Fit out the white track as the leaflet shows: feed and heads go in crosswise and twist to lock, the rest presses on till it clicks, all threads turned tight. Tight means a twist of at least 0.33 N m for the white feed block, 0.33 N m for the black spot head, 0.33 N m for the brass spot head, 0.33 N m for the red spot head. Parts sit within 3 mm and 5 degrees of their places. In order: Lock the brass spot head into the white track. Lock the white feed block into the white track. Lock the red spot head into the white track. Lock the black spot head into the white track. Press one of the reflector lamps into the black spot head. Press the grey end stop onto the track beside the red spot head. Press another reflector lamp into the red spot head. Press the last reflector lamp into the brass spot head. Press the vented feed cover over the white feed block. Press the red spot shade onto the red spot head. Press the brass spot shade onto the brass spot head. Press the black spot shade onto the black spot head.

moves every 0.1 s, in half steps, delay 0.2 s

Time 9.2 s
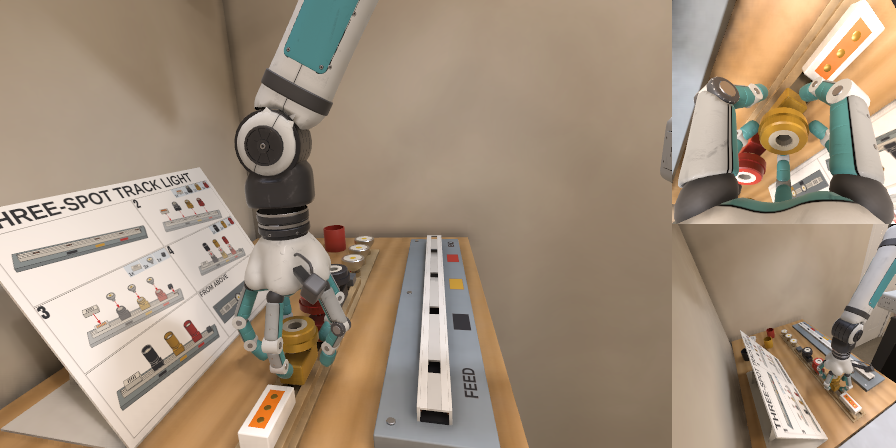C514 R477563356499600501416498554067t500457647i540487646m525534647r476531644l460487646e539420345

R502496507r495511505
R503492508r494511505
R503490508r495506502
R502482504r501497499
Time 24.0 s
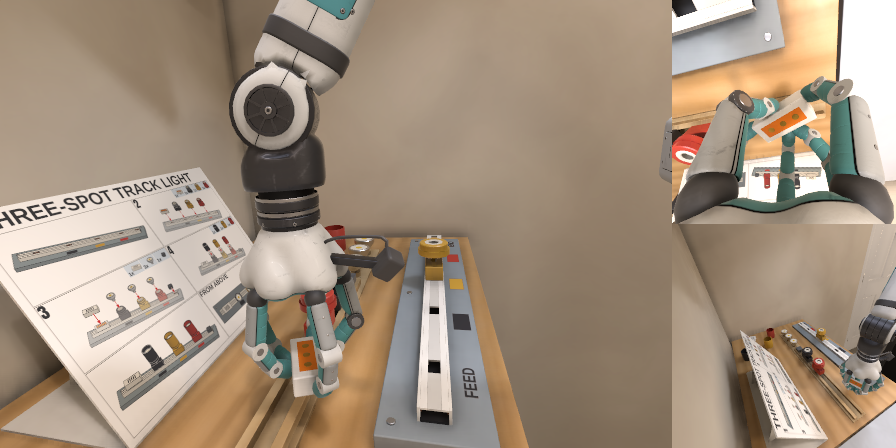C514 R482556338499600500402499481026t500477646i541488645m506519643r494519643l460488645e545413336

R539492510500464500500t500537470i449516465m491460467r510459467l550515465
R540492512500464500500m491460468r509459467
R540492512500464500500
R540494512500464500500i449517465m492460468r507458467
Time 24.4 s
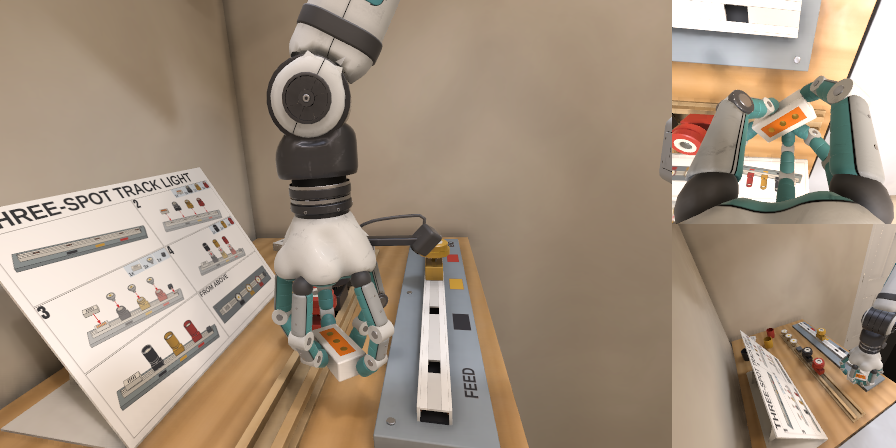C514 R490554340500600500411500454026t500477646i541487645m507519643r494519643l460488645e549409337

R542496510500464500500
R540496512500464500500m494459469r506458468
R540498512500464500500i449517464l551516464
R540500512500464500500m495459469r505457468
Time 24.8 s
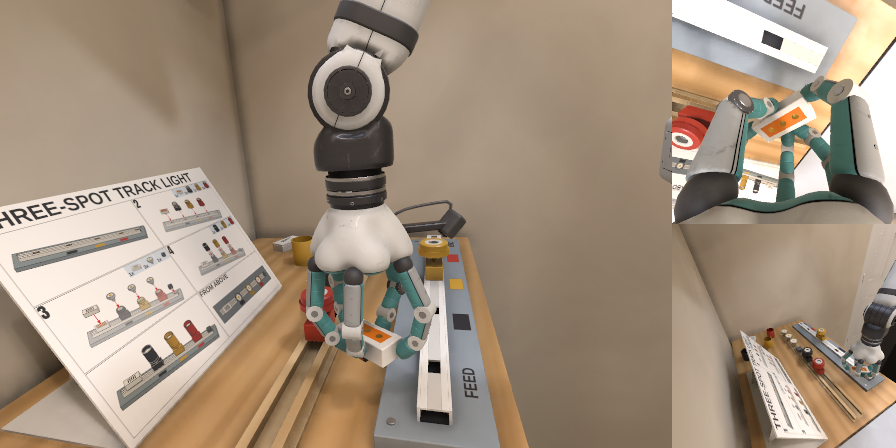C514 R500554343500600500430500429026t500477646i541488645m507519643r493518643l460488645e555405338

R542502510500464500500
R543502512500462500500m496458469
R542504513500462500500
R542510513501464499500
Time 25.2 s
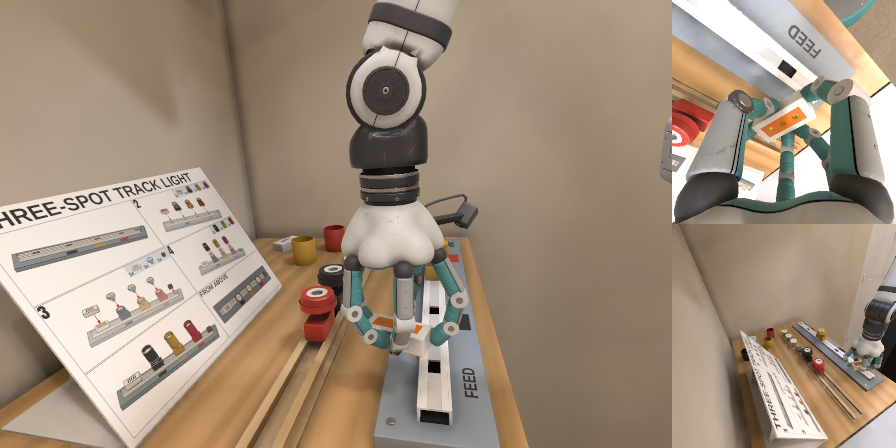C514 R509554345500600500453499412026t500477646i541488645m507519643r493518644l460488645e558402340

R539514510501468499500
R533522508500480500500
R522526506t500538469r504457469
R513518503
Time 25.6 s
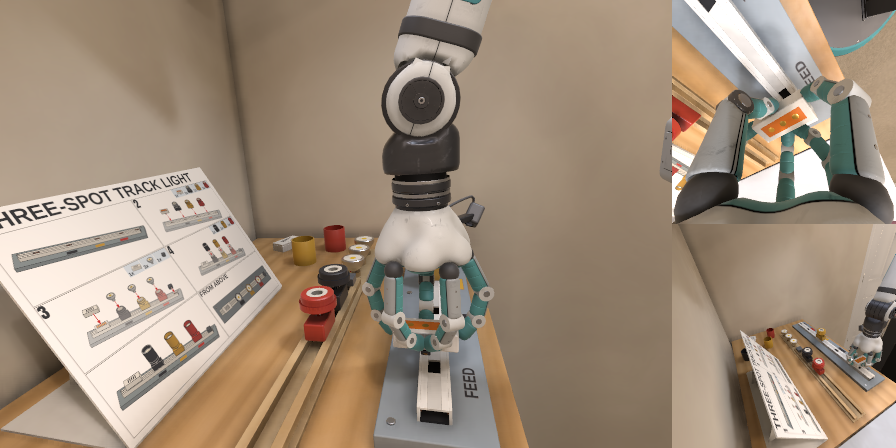C514 R516557348500600500473500404026t500477646i541488645m507519643r493518644l460488645e559402341

R506504500500500500500
R503498500
hold
R501500501m497458470
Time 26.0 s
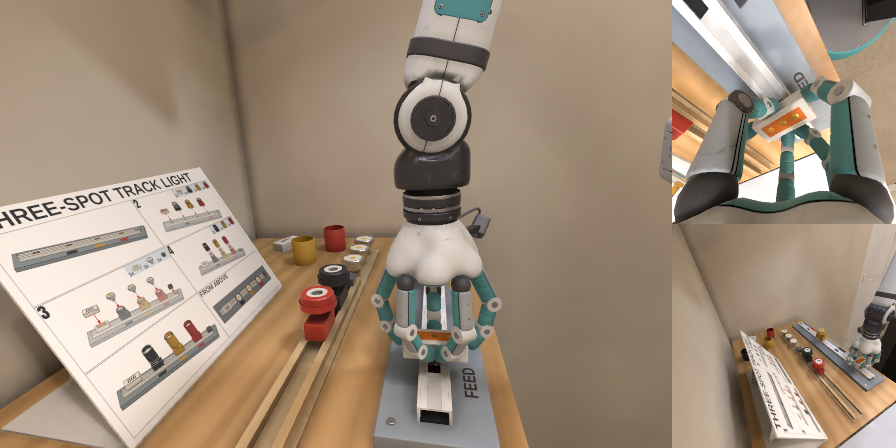C514 R518560348500600500475500403026t500477646i541488645m507519643r493519644l460488645e557404342

R500506500
R499514499
R501520499
R503518500
R503510500
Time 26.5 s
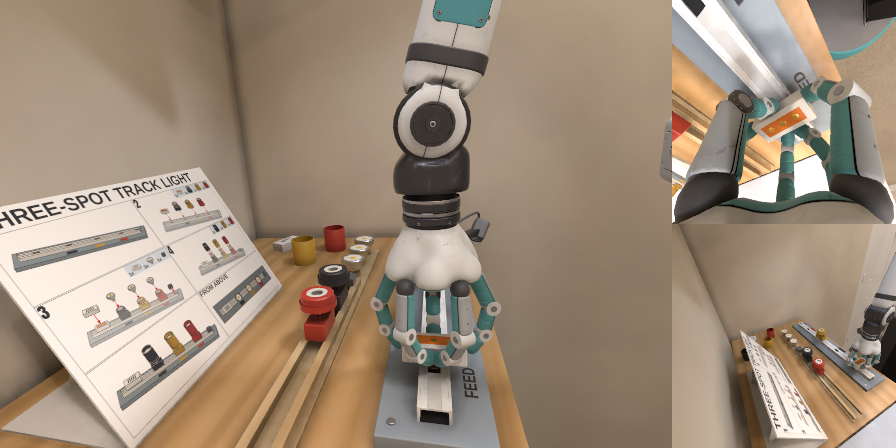C514 R518562348500600500475500403026t500477646i541488645m507519643r493519644l460488645e555405342

hold
Ri448516463m497459470r504458469
hold
R501502501500506500500
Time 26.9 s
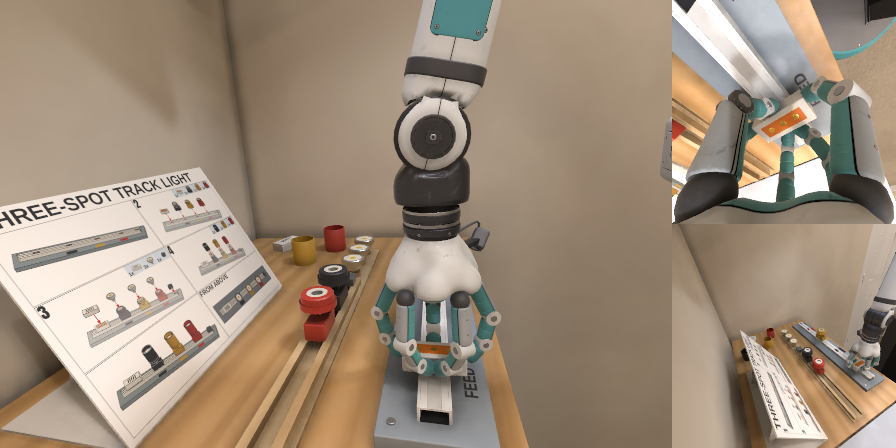C514 R518565347500600500475500403026t500477646i541488645m507519644r493519644l460488645e553406342

R501502501500532500500
R501502501500564500500
R501502501500588500500m497459471r504458470l551514463
R504502501500600500500
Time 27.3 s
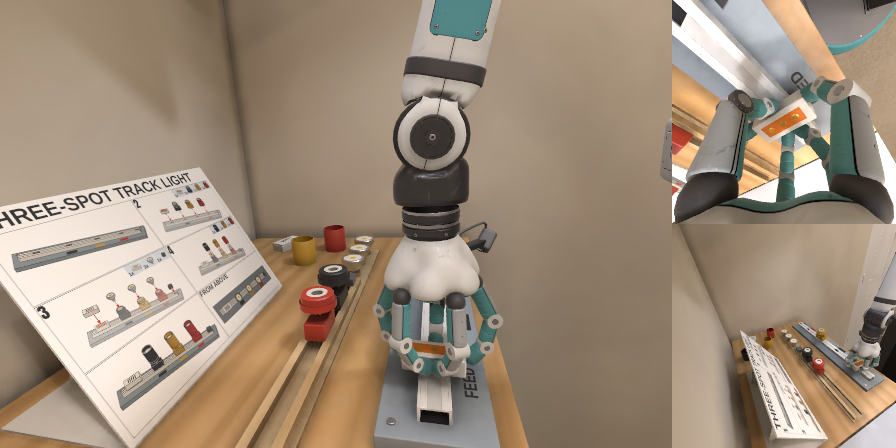C514 R518565348500600500452500412026t500477646i541487645m507519643r493519644l460488645e553407342

R504502501500604500500
R504502501500606500500
R504502498500604500500
R504502498500596500500
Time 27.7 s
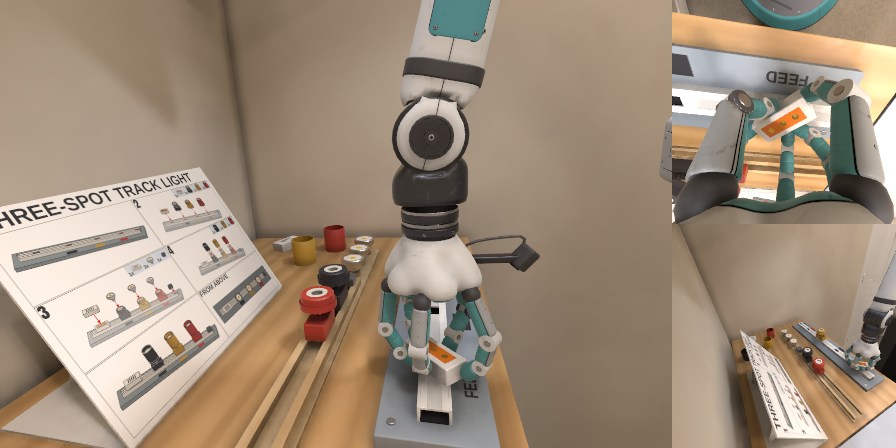C514 R517565348500600500408500462026t500477646i541488645m507519643r493519644l460488645e553407342

R504502498500582500500
R504502498500568500500
R504502501500552500500t500538469m497460472l552512463
R503502503500538500500
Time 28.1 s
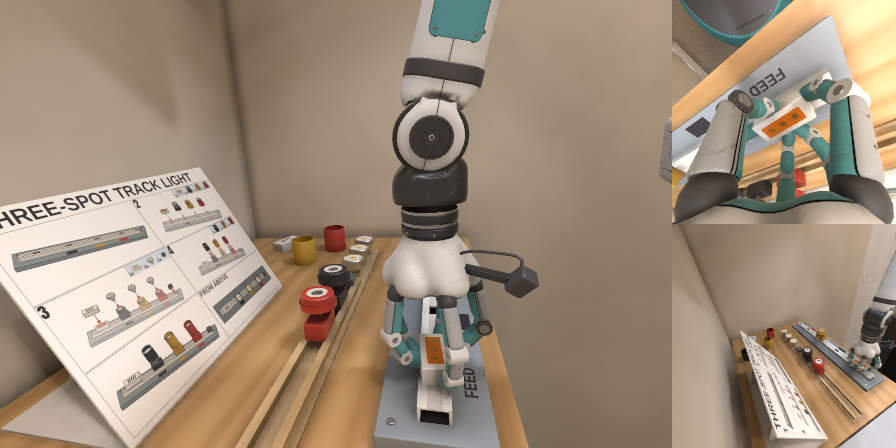C514 R517565348500600500404500527026t500477646i540486645m508518644r494519644l460489645e553407342

R504502501500522500500i451522465m493461472l553505464
Ri451525465r499457471l552501465
Ri451527465m490462472l552498465
Ri452528465l552497465
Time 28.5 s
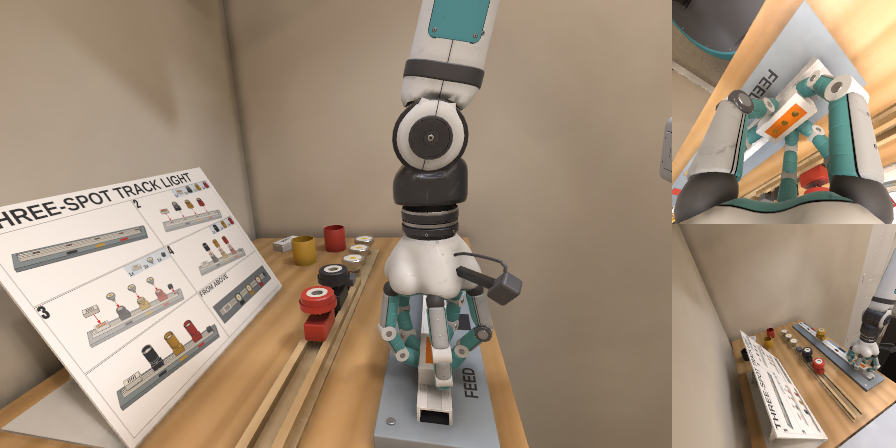C514 R518565349500600500411500546027t500477646i540480645m513517644r499520643l461495644e553407343

Rt500531478i457521474m489469478r503464475l546501473
R501500499500496500500t500512494i484509496m496489495r503488494l516501495
R501500499500488500500t500499500i500500501m500500501r500501500l500501500
R503500497501492501500m501500500l500501500
R503498497i499499500m502500500r500501500l500501500
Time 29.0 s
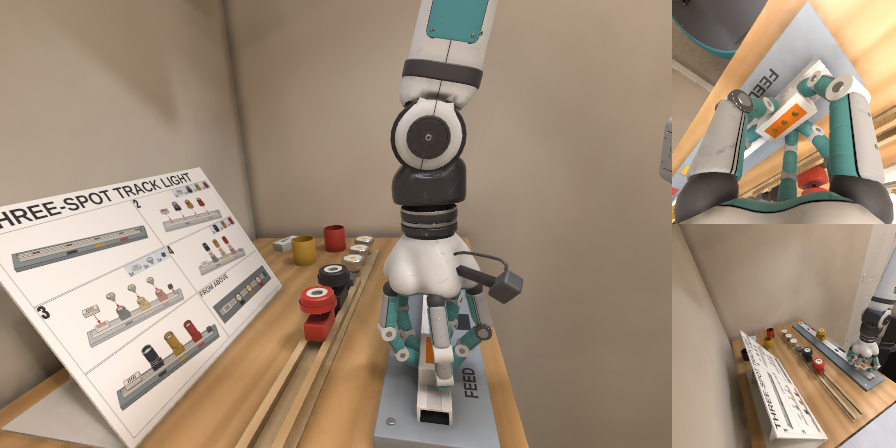C514 R518565349500600499409501542028t500476646i541481645m512517644r499520643l460494645e553407343

R503480500t500500499i499499499r500500499
R500456503t500498499i502498499m503501499r499501499l499500499
R485436516500504500500t500491500i507499500m507507500r491506501l495496500
R468430533500506500500t500485500i511500501m510513501r483511503l491492501
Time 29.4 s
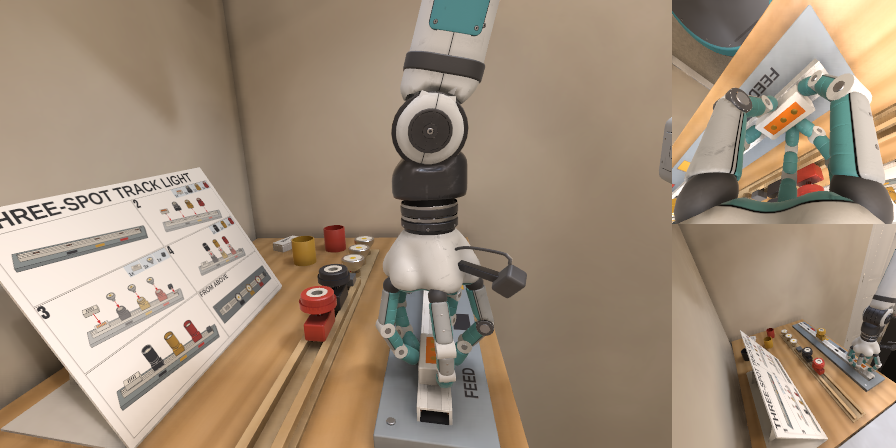C514 R517560349500600500408500540032t500474646i542480645m514519645r498522643l458494645e557404342

R451442550500508500500t500484501i513501501m510515502r480514503l489490502
R438456560500508500500t500486500i513500500m509514501r482513502l488491501
R432468565500510500500t500488500i512499500m508512501r486512501l488493500
R430478566500510500500m506509500l492496500
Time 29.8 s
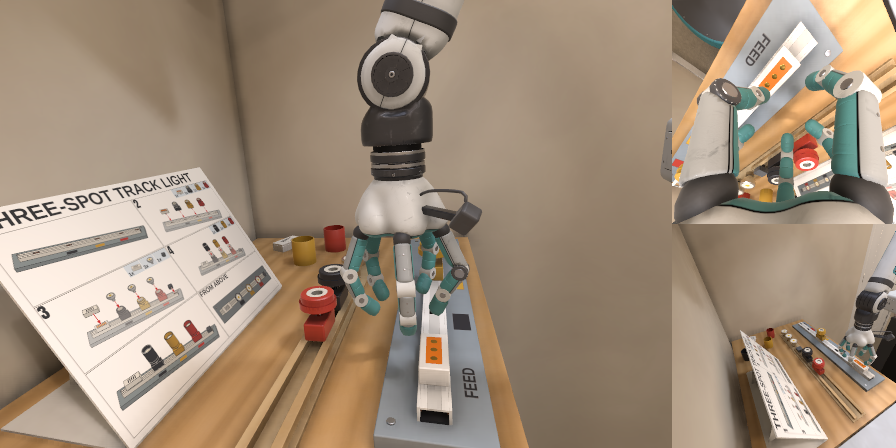C514 R509549357499600500410500544063t500458646i553480646m523531646r481532646l449486646e563400344

R432488568500510500500i504500500m504505500l497498500
R433496566500508500500i500501500m502503500
R440506559501508501500r499501500l502500500
R452516548501506501500i498501500r499500500l503501500
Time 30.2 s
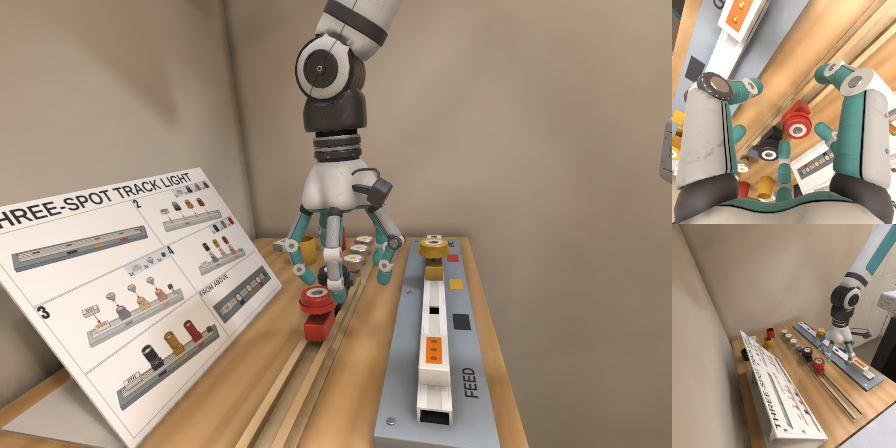C514 R493545372500600499414500551086t500449646i563479646m530541646r471542646l440481646e558404350

R471524530i497501500l503501500
R487528515i497501500l503501500
R498518506i497501500l503501500
Ri497501500l503501500
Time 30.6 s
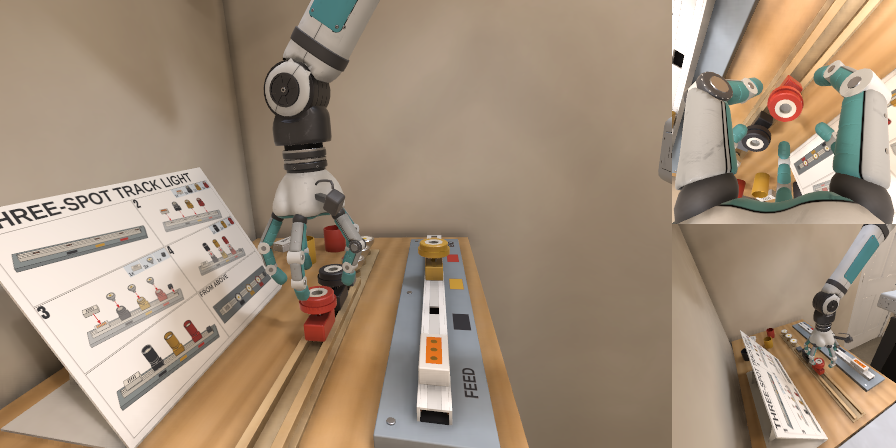C514 R483549380500600499416501554087t500449646i561480646m531542646r470542646l443481646e550412355

Ri497501500l503501500
Ri497501500l503501500
R501500501t500501500m499499500r501499500l501500500
R501516501500502500500t500504500i496501500m497496500r503496500l504501500
R501534501i493502500l507502500
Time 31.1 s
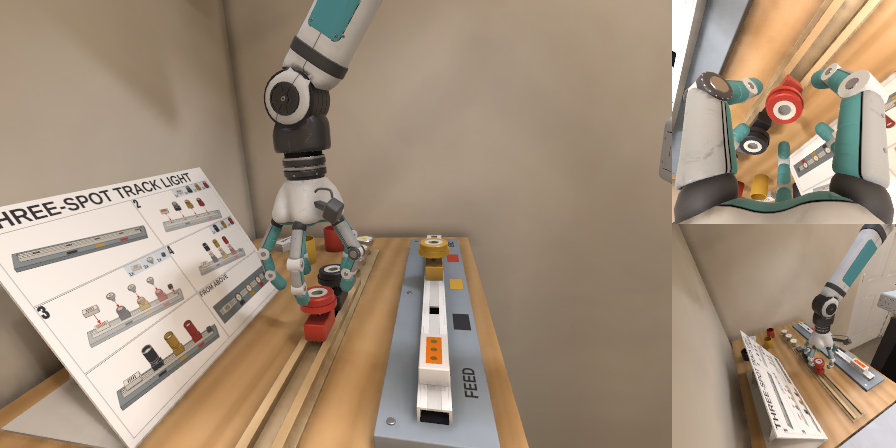C514 R483551381500600500416500554087t500449646i557481646m531542646r470542646l446483646e548413356

R500540500t500504500i490503500r503496500l510503500
R501536501t500504500i489504500m497496500r503496500l506502500
R503520500t500504500i491503500l505502500
Ri495502500l504501500
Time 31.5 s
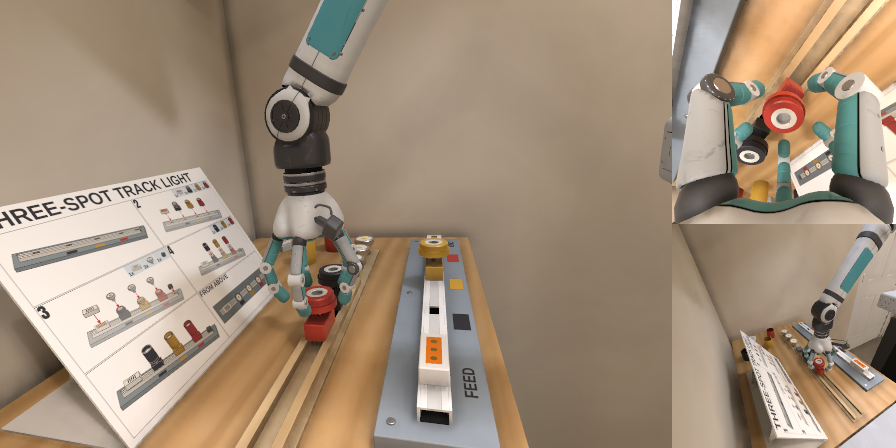C514 R482557381500600500416500554079t500452646i551483646m528539646r472538646l452484646e545417357

Ri497501500m498498500r502497500
Rt500509498i487504497m492489497r509488497l514505497
Rt500502500i498501500m499498500r501499500l502501500
Rt500504501i497501501m498498501r501498501l503501501
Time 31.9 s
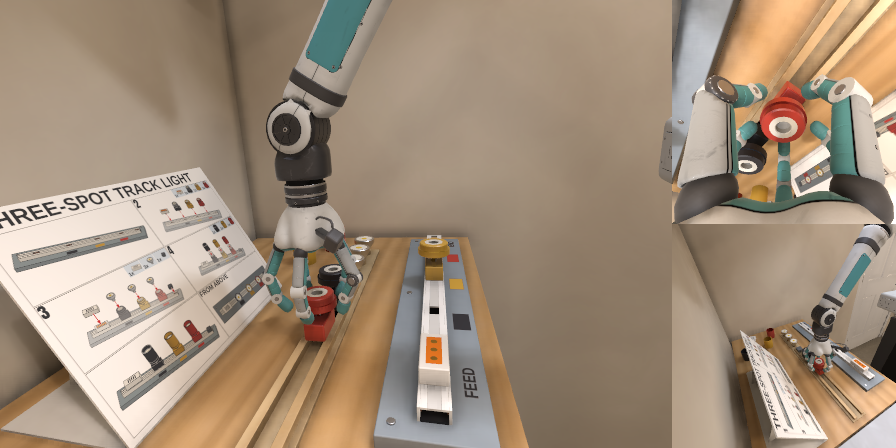C514 R483560381500600500416500554071t500456646i543486646m526536646r475535646l458486646e544419358

Rt500504501i498501501m499498501r501499501l502501501
Rt500509501i493502501m496494501r504494501l507502501
Rt500511500i489503500m494491500r506492500l510503500
Rt500501500i493502500m496495500r503495500l506502500
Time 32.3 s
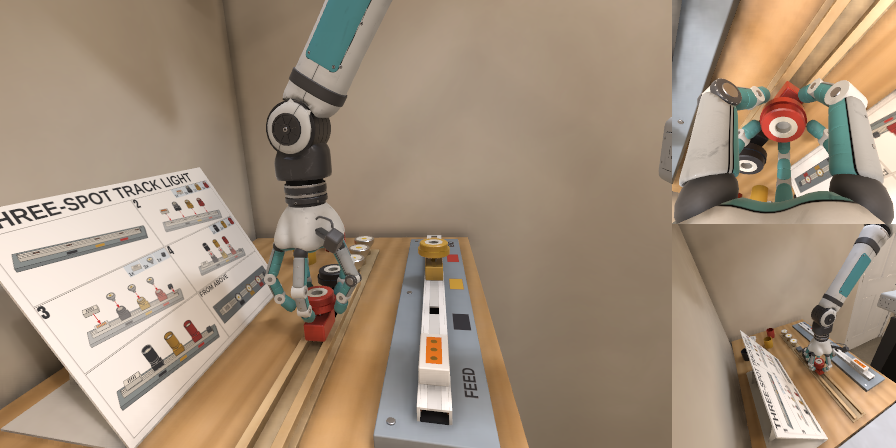C514 R482560381500600500416500554061t500462646i538488647m523531646r478531647l463488647e544419358

Rt500509495i488504494m492489494r508488493l513504494
Rt500518491i477508487m485479487r515478486l525508487
R503496503t500524488i470510482m481475482r519473481l531510481
R503474503i471509484r518475483l530510483
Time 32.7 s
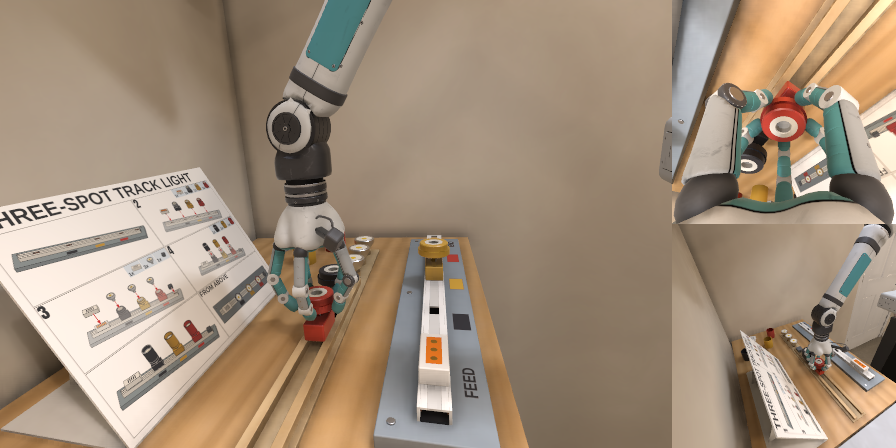C514 R483560381500600500416500554052t500465647i532489647m520527647r480527647l467489647e544419358

R504448504500498500500m482476484
R515426513500490500500
R526414525500482500500
R535422536500472500500
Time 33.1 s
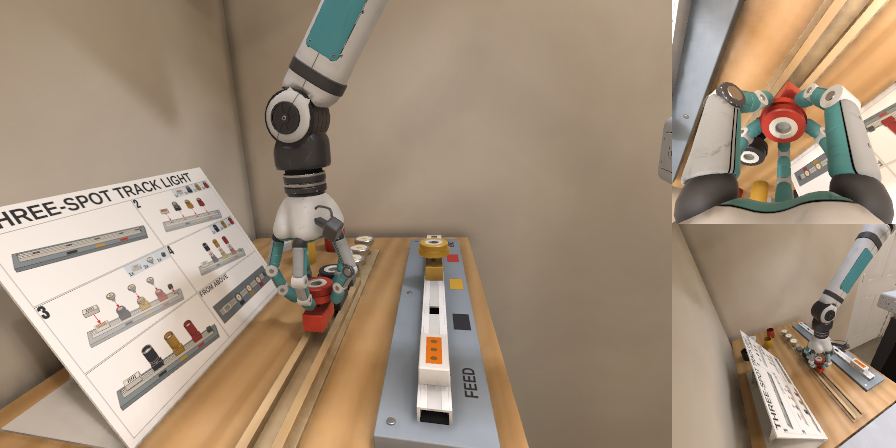C514 R483555381500600500416500554050t500466646i532490646m519526646r481527646l468490646e546416357

R542440543500466500500
R544458547500464500500
R547468550500464500500
R547474552500464500500
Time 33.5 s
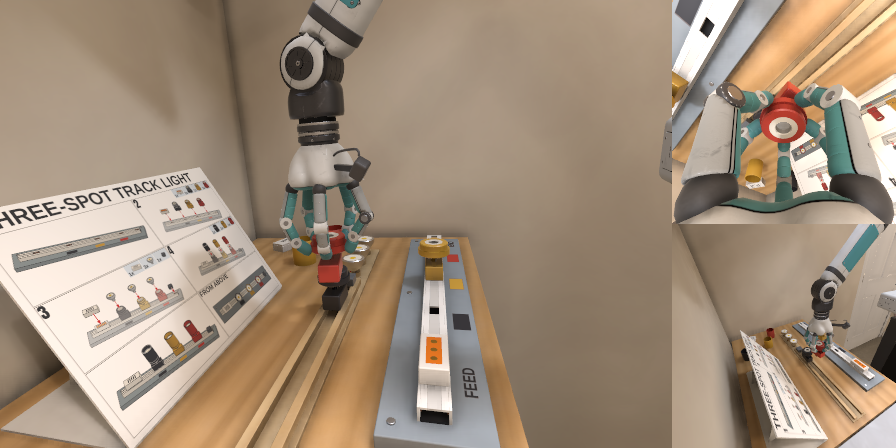C514 R490539388500600500407500536050t500466646i532490646m519526646r481527646l468490646e557406357

R548480551500464500500
R550486552501464499500
R551490554501464499500
R550494552500464500500
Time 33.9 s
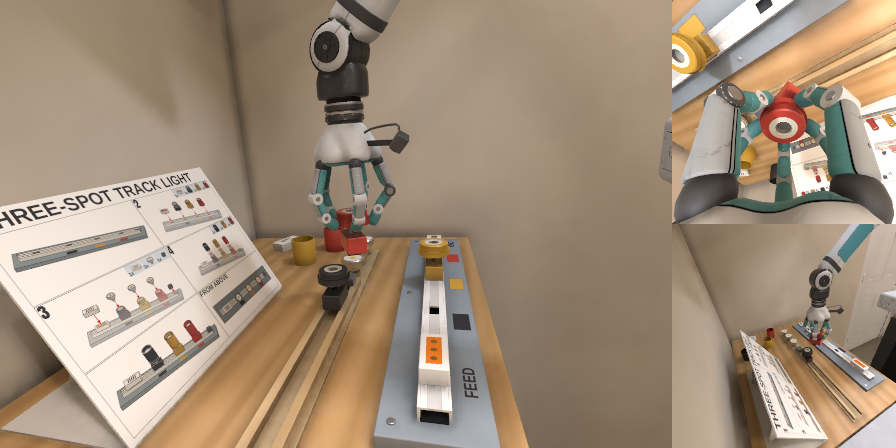C514 R500533399499600500400499509050t500466646i532490646m519526646r481527646l468490646e565403360

R550496552500464500500
R551498554500462500500
R553502555501462499500i471507485
R553506555501464499500
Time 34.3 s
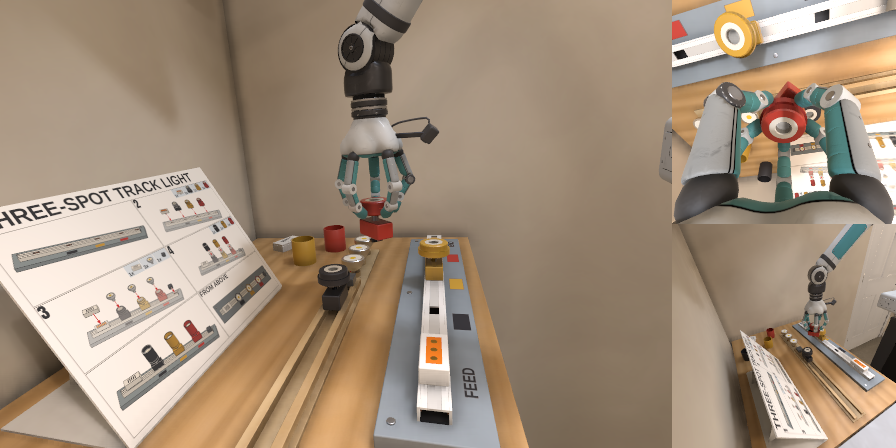C514 R510532411500600500402499481050t500466646i532490646m519526646r481527646l468490646e570401364

R550508555500464500500
R550510555501464501500
R553512555501464501500
R554516553500464500500
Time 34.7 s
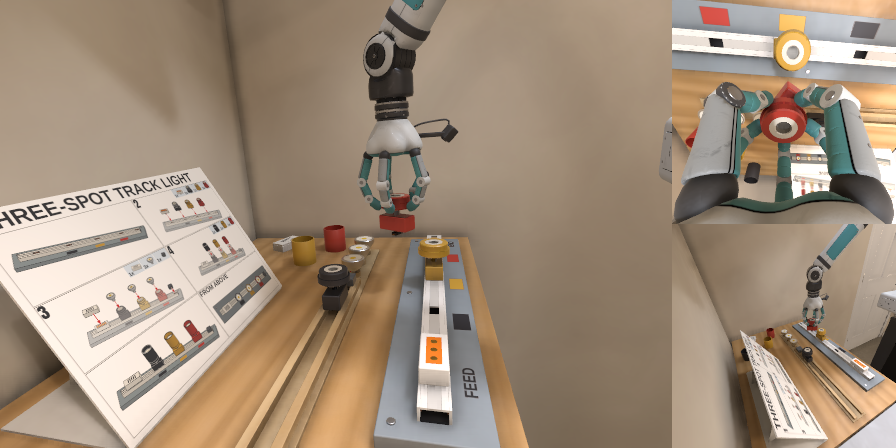C514 R522534424500600499411500454050t500466646i532489646m520526646r481527646l468490646e573402369

R553520555501464499500
R553526555501464499500
R553530555500464500500
R550538552501470501500
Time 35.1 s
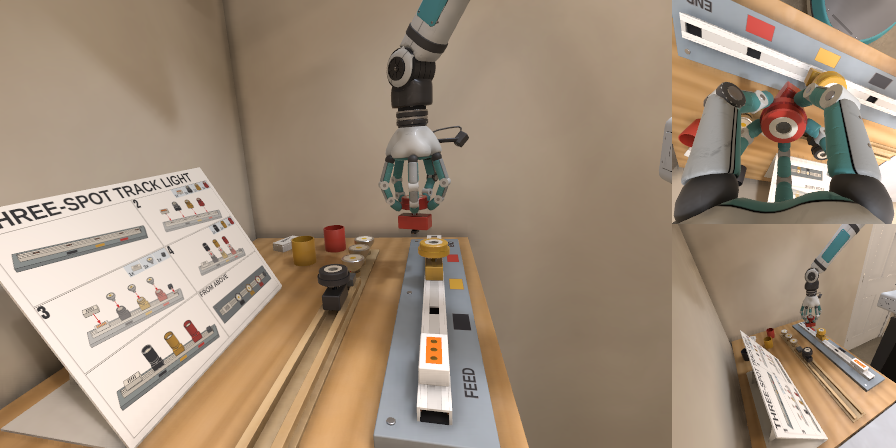C514 R533538436500600500427499431050t500466646i532489646m520526646r481527646l468490646e576405376

R542542546503480500500i472508485m482477484r517474484l530509483
R529540528501490499500
R513534512
R504518501
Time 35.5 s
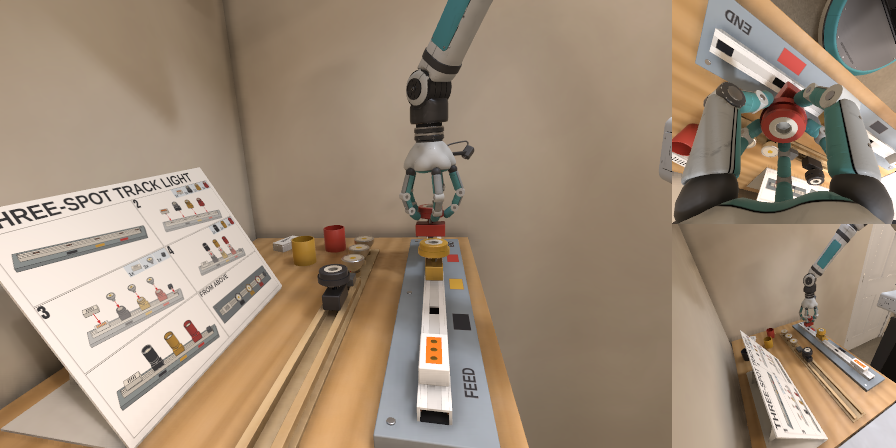C514 R544547448500600500444499417050t500466646i532489646m520526646r481527646l468490646e578411386

hold
R503496497
hold
R501498499
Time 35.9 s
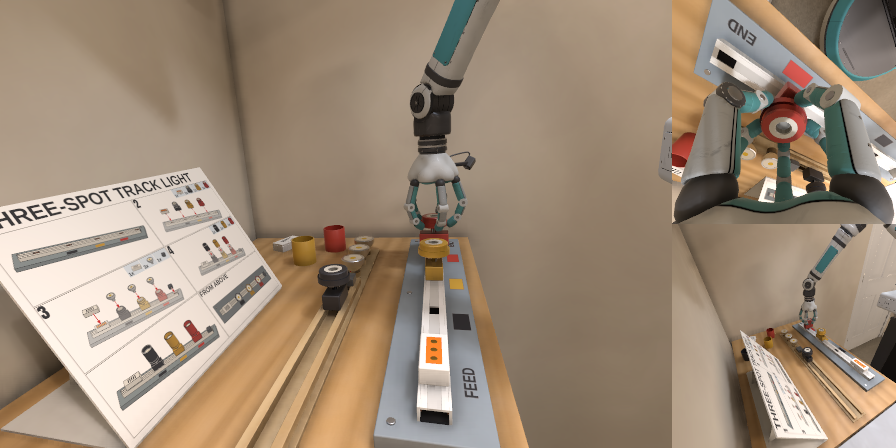C514 R545552450500600500445500416050t500466646i532490646m519526646r481526646l468489646e578414389

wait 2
R500496497
hold
R500498497
hold
